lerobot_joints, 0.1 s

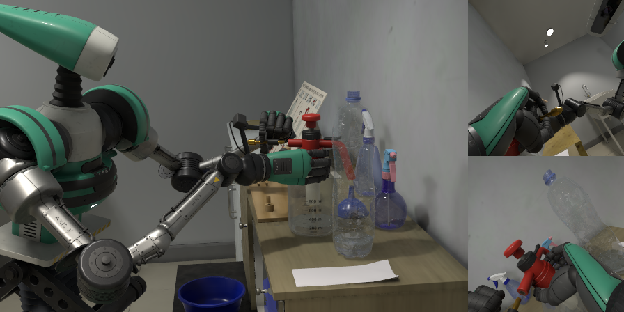R joints 56 15 -53 104 6 -38 119, 583 153 1038, 24 96 -14, 97 -23 8, 51, tips 15 12 124, 21 79 125, 4 78 126, -12 78 122, -28 85 109. L joints 35 44 -6 102 139 -69 -57, 474 151 1064, 2 -88 -47, -13 46 -88, 0, tips 18 -35 106, 20 -54 108, 7 -44 64, -10 -42 58, -22 -41 52. Torso joints 193. Base. Camera 806 -1167 1331, -29 94 -21, 96 28 -5
{"right_j1.pos": 56.3, "right_j2.pos": 15.1, "right_j3.pos": -52.7, "right_j4.pos": 103.5, "right_j5.pos": 6.2, "right_j6.pos": -38.3, "right_j7.pos": 119.3, "right_grip.pos": 53, "right_thumb_x.pos": 15.0, "right_thumb_y.pos": 12.2, "right_thumb_z.pos": 124.3, "right_index_x.pos": 20.7, "right_index_y.pos": 78.6, "right_index_z.pos": 125.5, "right_middle_x.pos": 3.7, "right_middle_y.pos": 77.9, "right_middle_z.pos": 125.5, "right_ring_x.pos": -12.4, "right_ring_y.pos": 78.0, "right_ring_z.pos": 121.7, "right_little_x.pos": -27.7, "right_little_y.pos": 85.1, "right_little_z.pos": 109.4, "left_j1.pos": 34.8, "left_j2.pos": 44.0, "left_j3.pos": -5.7, "left_j4.pos": 101.9, "left_j5.pos": 138.8, "left_j6.pos": -68.9, "left_j7.pos": -57.2, "left_grip.pos": 0, "left_thumb_x.pos": 17.8, "left_thumb_y.pos": -35.4, "left_thumb_z.pos": 106.1, "left_index_x.pos": 19.7, "left_index_y.pos": -54.1, "left_index_z.pos": 107.8, "left_middle_x.pos": 6.5, "left_middle_y.pos": -44.1, "left_middle_z.pos": 64.4, "left_ring_x.pos": -9.9, "left_ring_y.pos": -42.2, "left_ring_z.pos": 57.7, "left_little_x.pos": -21.7, "left_little_y.pos": -41.2, "left_little_z.pos": 52.2, "t1.pos": 193.2, "forward.pos": 0.0, "left.pos": 0.0, "turn_left.pos": 0.0}

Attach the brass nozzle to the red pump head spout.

{"right_j1.pos": 56.3, "right_j2.pos": 15.1, "right_j3.pos": -52.6, "right_j4.pos": 103.6, "right_j5.pos": 6.2, "right_j6.pos": -38.3, "right_j7.pos": 119.3, "right_grip.pos": 38, "right_thumb_x.pos": 16.3, "right_thumb_y.pos": 28.2, "right_thumb_z.pos": 122.2, "right_index_x.pos": 20.9, "right_index_y.pos": 68.9, "right_index_z.pos": 124.3, "right_middle_x.pos": 3.9, "right_middle_y.pos": 72.3, "right_middle_z.pos": 124.5, "right_ring_x.pos": -12.6, "right_ring_y.pos": 77.1, "right_ring_z.pos": 121.4, "right_little_x.pos": -27.9, "right_little_y.pos": 85.2, "right_little_z.pos": 109.4, "left_j1.pos": 34.7, "left_j2.pos": 44.0, "left_j3.pos": -5.6, "left_j4.pos": 102.0, "left_j5.pos": 138.5, "left_j6.pos": -68.5, "left_j7.pos": -57.2, "left_grip.pos": 0, "left_thumb_x.pos": 18.4, "left_thumb_y.pos": -38.7, "left_thumb_z.pos": 104.7, "left_index_x.pos": 20.1, "left_index_y.pos": -50.8, "left_index_z.pos": 106.1, "left_middle_x.pos": 6.5, "left_middle_y.pos": -44.4, "left_middle_z.pos": 65.0, "left_ring_x.pos": -10.0, "left_ring_y.pos": -42.4, "left_ring_z.pos": 57.6, "left_little_x.pos": -21.4, "left_little_y.pos": -41.2, "left_little_z.pos": 52.1, "t1.pos": 193.3, "forward.pos": 0.0, "left.pos": 0.0, "turn_left.pos": 0.0}
